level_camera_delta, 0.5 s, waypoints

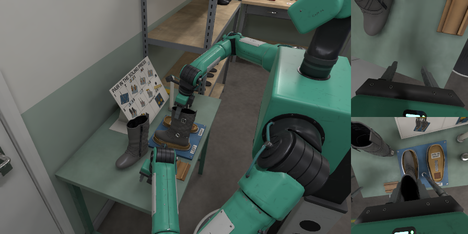R 45 692 885, -19 98 2, 35 4 94, 40. L -66 830 597, -25 95 18, 91 30 -30, 67. Base. Camera 906, 3 63 78, 100 -4 0

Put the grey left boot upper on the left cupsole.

R501500501500500500534 L500500500 B500500500
